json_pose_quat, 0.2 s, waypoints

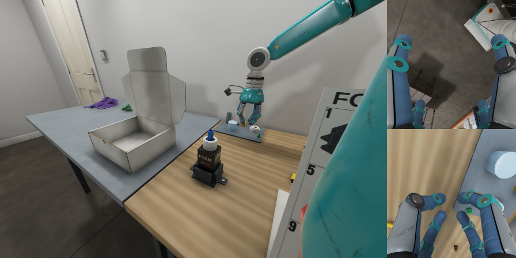R 324 -560 100, 1 1 -100, -29 -96 -1, 26, tips 0 -20 123, 20 0 123, 0 20 123, -20 0 123. L 358 328 378, 0 0 -100, 0 -100 0, 126, tips 0 73 123, 73 0 123, 0 -73 123, -73 0 123. Base. Head -46 26. Camera 141 -66 293, 63 -65 -43, -72 -70 0
{"right": {"position": [0.324, -0.560, 0.100], "rotation": [0.004, -0.989, 0.146, -0.006], "gripper": 0.026, "thumb": [0.000, -0.020, 0.123], "index": [0.020, 0.000, 0.123], "middle": [0.000, 0.020, 0.123], "ring": [-0.020, 0.000, 0.123]}, "left": {"position": [0.358, 0.328, 0.378], "rotation": [0.001, 1.000, 0.000, -0.001], "gripper": 0.126, "thumb": [0.000, 0.073, 0.123], "index": [0.073, 0.000, 0.123], "middle": [0.000, -0.073, 0.123], "ring": [-0.073, 0.000, 0.123]}, "base": [0.000, 0.000, 0.000], "head": [-0.798, 0.447]}

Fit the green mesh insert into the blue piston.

{"right": {"position": [0.305, -0.602, 0.083], "rotation": [0.004, -0.995, 0.097, -0.006], "gripper": 0.027, "index": [0.021, 0.000, 0.123], "middle": [0.000, 0.020, 0.124]}, "left": {"position": [0.358, 0.327, 0.378]}}
